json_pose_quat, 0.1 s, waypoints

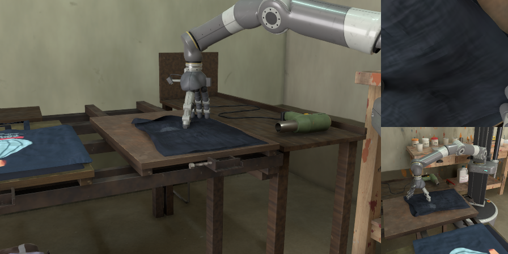R 718 -372 23, 1 0 -100, 0 -100 0, 152, tips 0 -92 176, 30 92 178, 0 92 178, -30 91 178. Camera 336 964 302, 28 -94 -22, -96 -28 0
{"arm": {"position": [0.718, -0.372, 0.023], "rotation": [0.002, 1.000, -0.001, 0.003], "gripper": 0.152, "thumb": [0.000, -0.092, 0.176], "index": [0.030, 0.092, 0.178], "middle": [0.000, 0.092, 0.178], "ring": [-0.030, 0.091, 0.178]}}

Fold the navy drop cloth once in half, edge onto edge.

{"arm": {"position": [0.718, -0.374, 0.014], "rotation": [0.014, 1.000, 0.000, 0.000], "thumb": [0.000, -0.088, 0.178], "middle": [0.000, 0.094, 0.178], "ring": [-0.030, 0.091, 0.179]}}
